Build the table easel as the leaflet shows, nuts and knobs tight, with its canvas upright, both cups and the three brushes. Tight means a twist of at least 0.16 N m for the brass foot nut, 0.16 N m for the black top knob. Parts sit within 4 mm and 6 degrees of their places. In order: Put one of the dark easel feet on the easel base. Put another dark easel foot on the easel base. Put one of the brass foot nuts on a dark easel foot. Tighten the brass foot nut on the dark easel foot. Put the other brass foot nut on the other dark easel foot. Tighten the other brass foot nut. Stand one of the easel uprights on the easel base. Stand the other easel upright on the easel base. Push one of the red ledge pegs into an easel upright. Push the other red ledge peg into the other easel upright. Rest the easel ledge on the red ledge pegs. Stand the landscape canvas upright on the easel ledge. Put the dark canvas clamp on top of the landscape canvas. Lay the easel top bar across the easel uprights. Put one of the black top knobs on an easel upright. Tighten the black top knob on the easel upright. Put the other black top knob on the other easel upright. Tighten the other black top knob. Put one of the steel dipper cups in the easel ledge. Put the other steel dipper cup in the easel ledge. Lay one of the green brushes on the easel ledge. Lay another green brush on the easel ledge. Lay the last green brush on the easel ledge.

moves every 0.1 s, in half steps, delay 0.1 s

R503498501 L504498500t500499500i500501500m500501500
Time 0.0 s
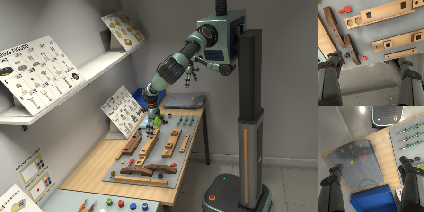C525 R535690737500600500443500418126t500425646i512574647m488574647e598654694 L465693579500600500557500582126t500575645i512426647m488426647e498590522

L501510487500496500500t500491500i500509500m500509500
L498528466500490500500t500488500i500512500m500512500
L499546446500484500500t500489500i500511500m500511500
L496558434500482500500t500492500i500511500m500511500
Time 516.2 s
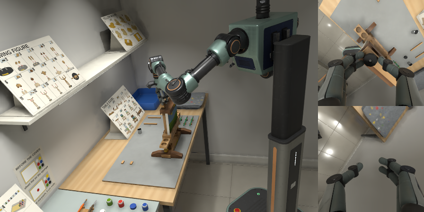C525 R607658728487589543461455581036t500473646i512526646m488526646e654652651 L479657597500600500453500588031t500525646i512476647m488476646e503615522

L503496497500388500500
L503496497500388500500
L501498497500388500500
L503498497500384500500
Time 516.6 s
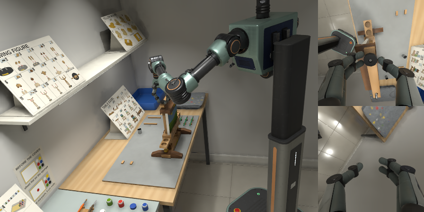C525 R607658728487589543461455580036t500473646i512526646m488526646e654652651 L479657597499600500408499538031t500525646i512476647m488476646e503614522

L503498497500386500500
L503496497500384500500
L503496497501388502500
L506496498501388502500
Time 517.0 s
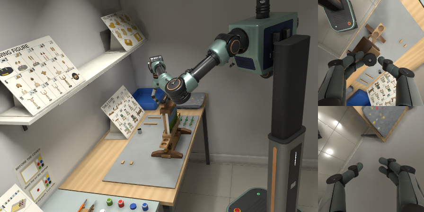C525 R607658728487589543461455581036t500473646i512526646m488526646e654652651 L479657596500600500410500457031t500525646i512476647m488476646e503614522

L506498498502386499500
L506498498502386499500
L503498497500386500500
L504498498500386500500
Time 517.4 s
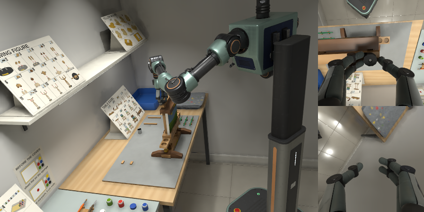C525 R607658728487589543461455580036t500473646i512526646m488526646e654652651 L479657596500600500481500402031t500525646i512476647m488476646e503613521

L504498498500388500500
L506496498501386502500
L506496498501388502500
L504498500500388500500
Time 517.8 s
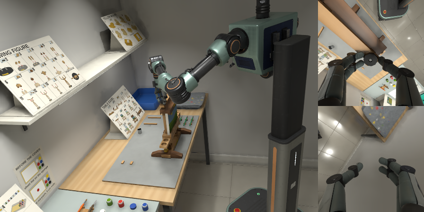C525 R607658728487589543461455581036t500473646i512526646m488526646e654652651 L479657596499600500551500414031t500525646i512476647m488476646e503613521

L504498500502388499500
L504498500501384502500
L504498498500386500500
L503498501500386500500
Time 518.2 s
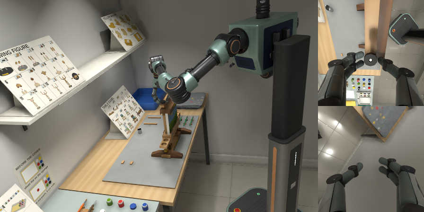C525 R607658728487589543461455580036t500473646i512526646m488526646e654652651 L480657596499600500599501489031t500525646i512476647m488476646e503614522

L502496499501386502500
L502498499501384502500
L502498499500384500500
L502498499502386499500
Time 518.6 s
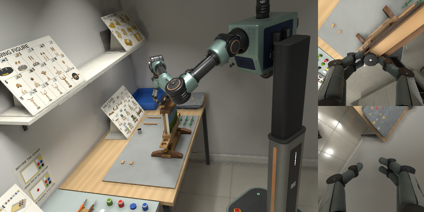C525 R607658728487589543461455581036t500473646i512526646m488526646e654652651 L479657597499600500582501558031t500525646i512476647m488476646e503615522

L502498499501386502500
L503498497501392502500t500496500i500504500m500504500
L504496498500432500500t500495500i500505500m500505500
L504496498500474500500
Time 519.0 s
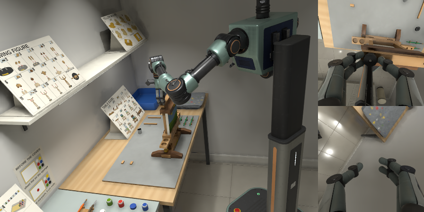C525 R607658728487589543461455581036t500473646i512526646m488526646e654652651 L479657597499600500508500600028t500523646i512478647m488478646e503615522

Lt500495498i500503499m500503499
Lt500492497i500506498m500505498
Lt500492497m500506498
Lt500492497i500507498
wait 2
L503496497500546500500
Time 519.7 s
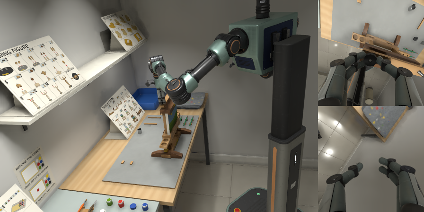C525 R607658728487589543461455581036t500473646i512526646m488526646e654652651 L479657597500600500503500600023t500520645i512480646m488480646e503615522

L503496497500592500500
L504498498500610500500
L506496498500614500500t500495499i500505499m500504499
L506496498500614500500t500494498
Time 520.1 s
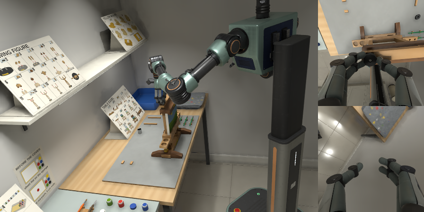C525 R607658728487589543461455580036t500473646i512526646m488526646e654652651 L479657597500600500553500585023t500520645i512480646m488480646e503615522

L503498497500614500500t500495499
L504496498500614500500t500494498
L503496497500612500500t500493498
L503498497500612500500t500494498m500503499
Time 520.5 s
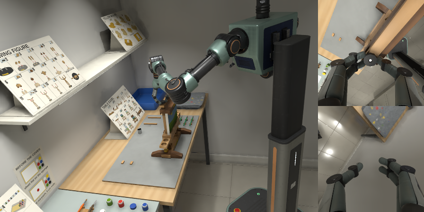C525 R607658728487589543461455580036t500473646i512526646m488526646e654652651 L479657596500600500598500518023t500521645i512480646m488481646e503614522

L503496497500616500500t500495499i500504499
L503496497500616500500t500494498
L503498497500612500500i500505498
L503496497500614500500t500495499i500503499m500502500
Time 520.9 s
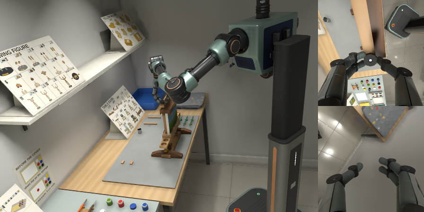C525 R607658728487589543461455581036t500473646i512526646m488526646e654652651 L479657596500600500580500440023t500521646i512480647m488480646e502613521

L503496497500616500500i500504499
L501498497500614500500t500494498m500503499
L502498499500614500500i500505499m500504499
L502496499500616500500t500497499i500503499m500502500
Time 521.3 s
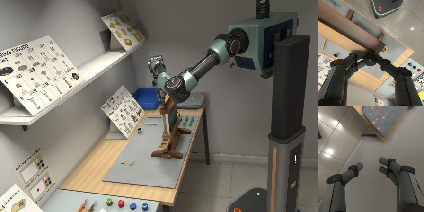C525 R607658728487589543461455580036t500473646i512526646m488526646e654652651 L479657596500600500500500400023t500520646i512480647m488480646e502613521

L502496499500614500500t500497499i500504499
L502496499500612500500m500503499
L504496498500616500500t500497499i500503499m500502499
L504496498501614502500
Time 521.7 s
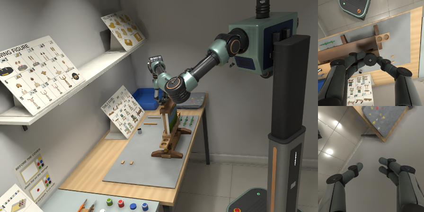C525 R607658728487589543461455581036t500473646i512526646m488526646e654652651 L479657596501600500426501433023t500521646i512480647m488480647e502613521

L504496498501614502500
L504496498500614500500
L504496500500616500500
L503496501500614500500t500496499i500504499
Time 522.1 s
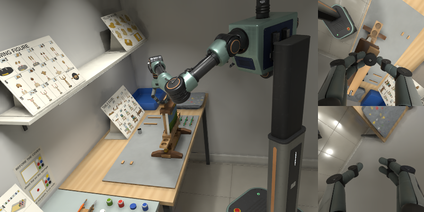C525 R607658728487589543461455580036t500473646i512526646m488526646e654652651 L479657596500600500400500499024t500521646i512480647m488480646e503613521

L504496500500614500500t500497499i500503499
L504496500500614500500t500496499i500504499m500503499
L506496499501606502500t500497499i500503499m500502499
L504496498501568502500t500499500i500501500m500501500
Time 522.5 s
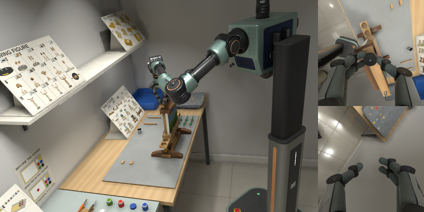C525 R607658728487589543461455581036t500473646i512526646m488526646e654652651 L479657597500600500432500573024t500521646i512480647m488480646e503615523

Lt500501500i500499500m500499500
L504496498500504500500t500502500i500498500m500497500
Lt500504500i500496500m500496500
L504498498t500503500
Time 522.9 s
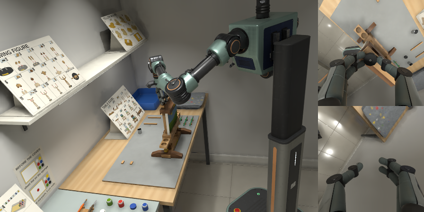C525 R607658728487589543461455580036t500473646i512526646m488526646e654652651 L479657597500600500457500590026t500522646i512478647m488479647e503615522

Li500498500m500499500
hold
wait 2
L503498497500454500500
L503498497500408500500
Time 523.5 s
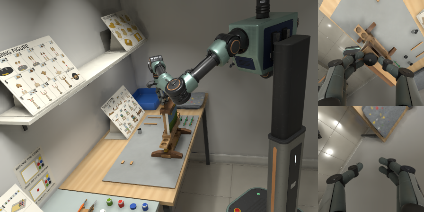C525 R607658728487589543461455581036t500473646i512526646m488526646e654652651 L479657597500600500457500590032t500525646i512476647m488476647e503615522

L501498497500388500500
L501498497500388500500
L503496497500384500500
L503496497500386500500
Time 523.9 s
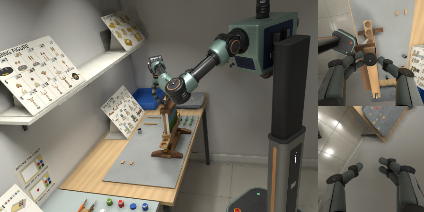C525 R607658728487589543461455581036t500473646i512526646m488526646e654652651 L479657597500600500408500538032t500525646i512476647m488476647e503615522

L505498496500384500500
L505498496500386500500
L503498497500386500500
L504498498500384500500
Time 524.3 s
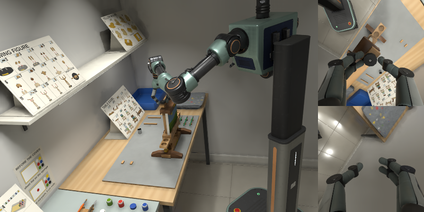C525 R607658728487589543461455581036t500473646i512526646m488526646e654652651 L479657596500600500409500458032t500525646i512476647m488476647e502613521

L504498498500384500500
L506496498500384500500
L506496498500386500500
L504498498500388500500
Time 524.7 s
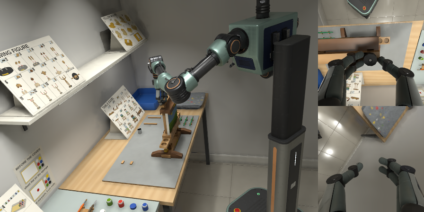C525 R607658728487589543461455581036t500473646i512526646m488526646e654652651 L479657596500600500471500404032t500525646i512476647m488476647e502613521

L504498498500386500500
L504498498498388501500
L504498498498386501500
L504498500501386502500
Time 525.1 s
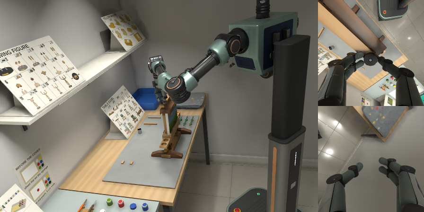C525 R607658728487589543461455580036t500473646i512526646m488526646e654652651 L479657596500600500550500414032t500525646i512476647m488476647e503613521

L504496500501388502500
L506496498500386500500
L504498498500386500500
L502498499500386500500
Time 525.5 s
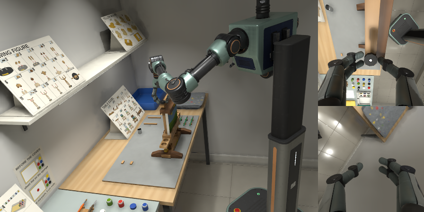C525 R607658728487589543461455581036t500473646i512526646m488526646e654652651 L479657596500600500599500490032t500525646i512476647m488476647e503614522

L503498501501386502500
L503498501501386502500
L504498498500386500500
L501496497500388500500
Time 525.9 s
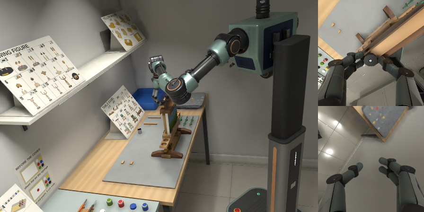C525 R607658728487589543461455581036t500473646i512526646m488526646e654652651 L479657597500600500581500559032t500525646i512476647m488476647e503615522

L501496497501386502500
L502498499501394502500t500495500i500505500m500504500
L504498498500432500500t500494500i500506500m500505500
L504498498500474500500m500505500
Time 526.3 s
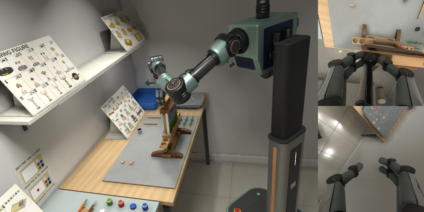C525 R607658728487589543461455580036t500473646i512526646m488526646e654652651 L479657597500600500514500599030t500524646i512476647m488477647e503615522

Lt500497499i500503499m500502500
Lt500490496i500507497m500506498
Lt500485494i500511496m500510496
Lt500487495i500510497m500509497
Lt500487495i500511497m500509497
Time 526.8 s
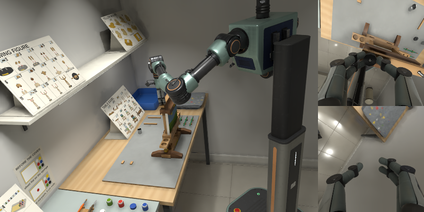C525 R607658728487589543461455581036t500473646i512526646m488526646e654652651 L479657597500600500502500600023t500520645i512480647m488480646e503615522

Lt500487495m500509497
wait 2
L504496498500546500500
L504496500500592500500
L504496500502610499500
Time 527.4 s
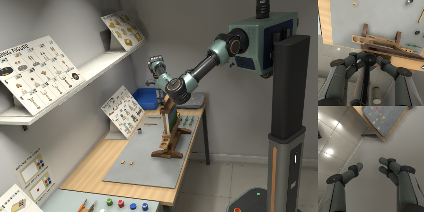C525 R607658728487589543461455580036t500473646i512526646m488526646e654652651 L479657597500600500524500597022t500520645i512480647m488481646e503615522

L506496498502614499500
L505496496500612500500
L505496496500612500500t500491497i500508497m500506498
L504496498500614500500
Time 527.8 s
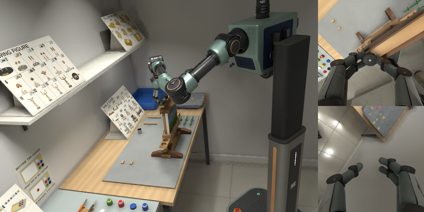C525 R607658728487589543461455580036t500473646i512526646m488526646e654652651 L479657597500600500588500548022t500520645i512480647m488481646e503614522

L504496498500612500500t500489496i500509497
L504496498500614500500t500490497i500508498
L503496497500614500500
L503496497500614500500t500489496i500510497m500507498
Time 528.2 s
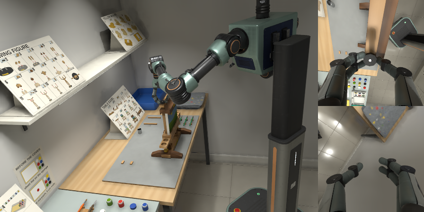C525 R607658728487589543461455581036t500473646i512526646m488526646e654652651 L479657596500600500595500468023t500520645i512480647m488481646e503614522

L503496497500614500500t500487496i500511497m500508498
L503496497500614500500t500490497i500508498m500506499
L503496497500616500500i500509497
L504496498500614500500t500491497i500508498
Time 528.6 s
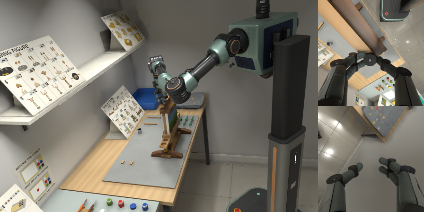C525 R607658728487589543461455580036t500473646i512526646m488526646e654652651 L479657596500600500541500409023t500520646i512479647m488481646e503614521

L504496498500616500500
L502496499500616500500t500492497i500507498m500505498
L502496499500614500500t500491497i500508497
L502496499500614500500m500506498
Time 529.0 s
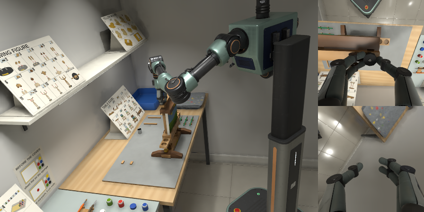C525 R607658728487589543461455581036t500473646i512526646m488526646e654652651 L479657596500600500459500409023t500520646i512479647m488481647e503613521

L504496498500612500500t500490496i500509497
L504496498500614500500t500493497i500507498m500504499
L504496498500616500500
L504496498501616502500t500492498m500505499
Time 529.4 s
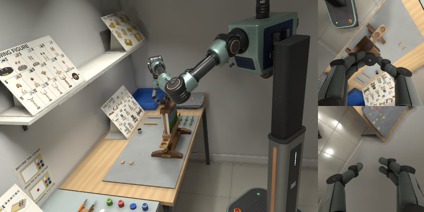C525 R607658728487589543461455581036t500473646i512526646m488526646e654652651 L479657596500600500405500468023t500520645i512479647m488480646e503614521

L504496500501614502500t500490497i500509497m500507498
L504496500500612500500t500488496i500510497m500508498
L504496500500614500500t500491497i500508498m500506498
L504496498500612500500t500490496i500509497
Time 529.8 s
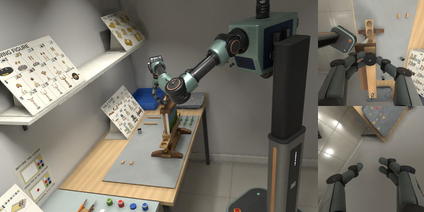C525 R607658728487589543461455580036t500473646i512526646m488526646e654652651 L479657597500600501418500557023t500520646i512479647m488481647e503614522

L504496498500606500500t500494498i500506498m500504499
L504496498500570500500t500498499i500502499m500501499
Lt500501500i500499500m500499500
L504496498501506502500t500502500i500498500m500498500
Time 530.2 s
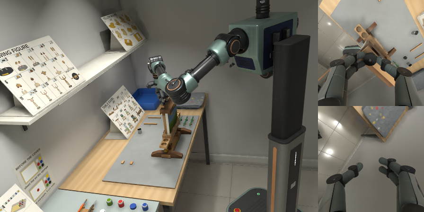C525 R607658728487589543461455581036t500473646i512526646m488526646e654652651 L479657597500600500456500590025t500521646i512479647m488480647e503615522

Lt500503500i500497500m500497500
Lt500503500i500497500m500497500
Lt500503500i500498500
hold
hold
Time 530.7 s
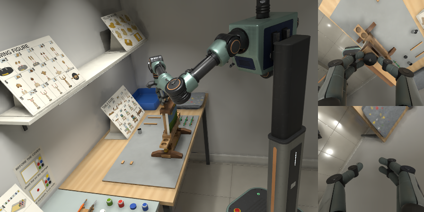C525 R607658728487589543461455581036t500473646i512526646m488526646e654652651 L479657597500600501456499590032t500525646i512475647m488476647e503614522

Li500501500
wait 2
L504496498500452500500
L504496498498406501500
L503496497498388501500
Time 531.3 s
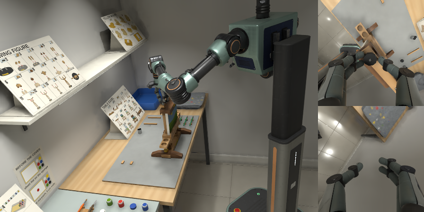C525 R607658728487589543461455580036t500473646i512526646m488526646e654652651 L479657597500600500437500578032t500525646i512476647m488476647e503614522

L503498497500386500500
L503498497500386500500
L503498497500388500500
L503496497501386502500
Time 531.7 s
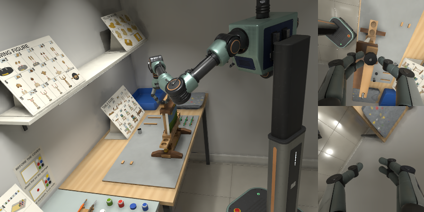C525 R607658728487589543461455581036t500473646i512526646m488526646e654652651 L479657597500600500400500507032t500525646i512476647m488476647e503615522

L503496497501384502500
L503498497500384500500
L505498496500386500500
L506498498500384500500
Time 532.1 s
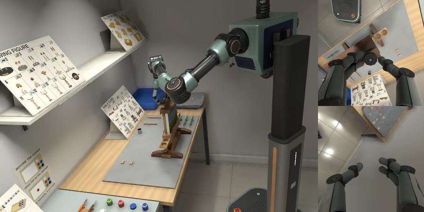C525 R607658728487589543461455581036t500473646i512526646m488526646e654652651 L479657596500600500436500423032t500525646i512476647m488476647e503614522

L504498498500388500500
L504498498500386500500
L506496498501386502500
L506496498501384502500
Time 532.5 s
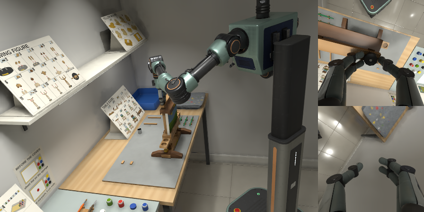C525 R607658728487589543461455581036t500473646i512526646m488526646e654652651 L479657596500600500502500400032t500525646i512476647m488476647e503614522

L504498498500392500500t500495500i500505500m500504500
L504498498500432500500t500494500i500506500m500505500
L504498498500474500500m500505500
Lt500497499i500503499m500502499
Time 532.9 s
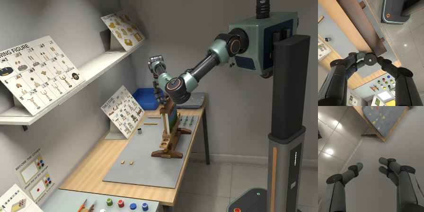C525 R607658728487589543461455581036t500473646i512526646m488526646e654652651 L479657596500600500560500420025t500522646i512480647m488479647e503614522

Lt500490496i500507497m500507497
Lt500484493i500512495m500511496
Lt500486494i500510496
Lt500485495i500511497m500511497
Lt500485494i500512496m500512496
hold
L504496498
hold
hold
L504494498
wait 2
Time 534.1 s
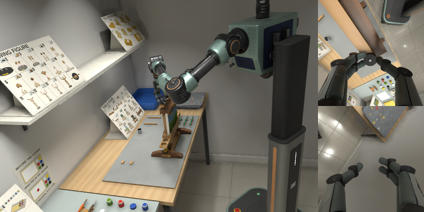C525 R607658728487589543461455581036t500473646i512526646m488526646e654652651 L479657596500600500560500420022t500520645i512481646m488480646e503614522

L503494497501546502500
L503494497503592501500
L503494497500614500500
L503494497500614500500
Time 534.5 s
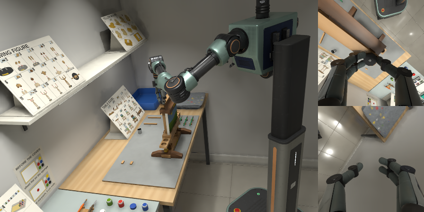C525 R607658728487589543461455581036t500473646i512526646m488526646e654652651 L479657596500600501523501403022t500520645i512481646m488480646e502612520

L502494499500616500500
L502494499500616500500
L504494498500616500500
L504494498501614502500
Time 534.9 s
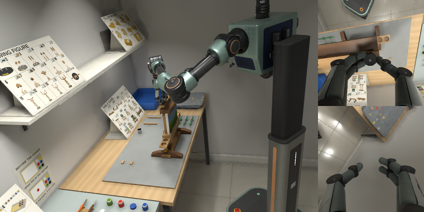C525 R607658728487589543461455581036t500473646i512526646m488526646e654652651 L479657596500600500442500418022t500520645i512480647m488481646e502612521

L504494500501614502500
L504494500501616502500t500486495i500514495m500507498
L506494498498616501500
L505498496500462500500
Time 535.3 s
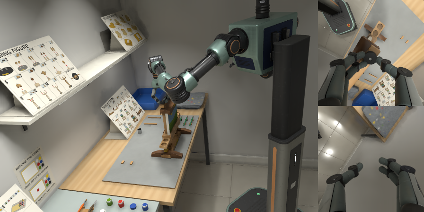C525 R607658728487589543461455581036t500473646i512526646m488526646e654652651 L479657596500600501401500486021t500519645i512479647m488484645e502613521

hold
hold
hold
hold
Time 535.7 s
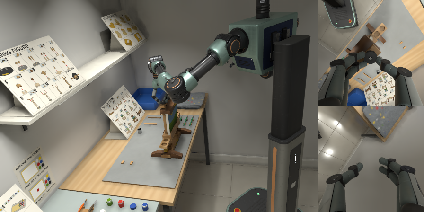C525 R607658728487589543461455581036t500473646i512526646m488526646e654652651 L479657596500600501408500460020t500519645i512479647m488484646e502612521

Lt500493498i500508498m500503499
Lt500499500i500501500m500501500
Lt500501500i500499500m500499500
Lt500502500i500497500m500497500
Lt500503500i500496500m500496500
hold
L504496498t500502499i500499500
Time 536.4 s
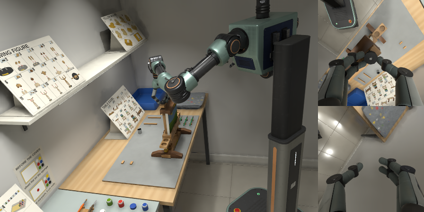C525 R607658728487589543461455581036t500473646i512526646m488526646e654652651 L479657596500600501408500461027t500523645i512476647m488481646e502612521

Lm500499500
Lt500500499
hold
Lt500500501m500497500
Lt500501501
